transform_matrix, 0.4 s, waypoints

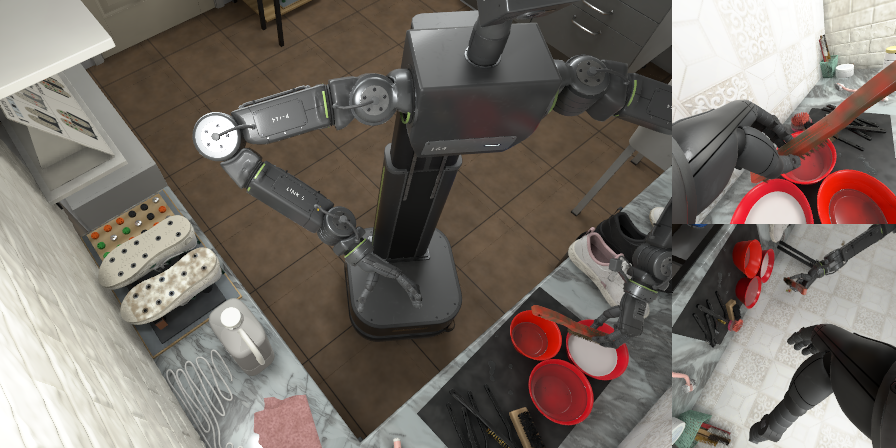R 421 -199 326, 91 0 -43, 0 100 0, 81, tips 13 -19 99, 18 97 100, 4 98 101, -11 98 98, -24 95 80. L 486 277 220, 9 -48 -87, -98 11 -16, 14, tips 14 -26 105, 19 -52 106, 6 -53 105, -9 -36 47, -18 -35 43. Base. Camera 742 -340 1271, -49 4 -87, 9 100 0
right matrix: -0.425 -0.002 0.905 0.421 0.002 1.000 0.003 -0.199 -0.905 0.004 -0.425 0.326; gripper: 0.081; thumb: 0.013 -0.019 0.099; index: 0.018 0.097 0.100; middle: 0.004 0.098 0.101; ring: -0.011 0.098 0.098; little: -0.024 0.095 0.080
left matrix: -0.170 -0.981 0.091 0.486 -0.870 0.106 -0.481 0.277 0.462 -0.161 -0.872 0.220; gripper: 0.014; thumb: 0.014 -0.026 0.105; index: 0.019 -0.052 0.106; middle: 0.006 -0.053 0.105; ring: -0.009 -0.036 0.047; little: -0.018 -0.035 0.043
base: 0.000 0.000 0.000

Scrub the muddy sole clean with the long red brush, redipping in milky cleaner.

right matrix: -0.425 -0.002 0.905 0.421 0.001 1.000 0.003 -0.199 -0.905 0.002 -0.425 0.326; gripper: 0.080; little: -0.023 0.096 0.080
left matrix: 0.151 -0.984 0.099 0.486 -0.842 -0.180 -0.508 0.321 0.518 -0.006 -0.855 0.182; gripper: 0.000; thumb: 0.015 -0.050 0.095; index: 0.018 -0.038 0.101; middle: 0.005 -0.042 0.100; ring: -0.009 -0.035 0.047
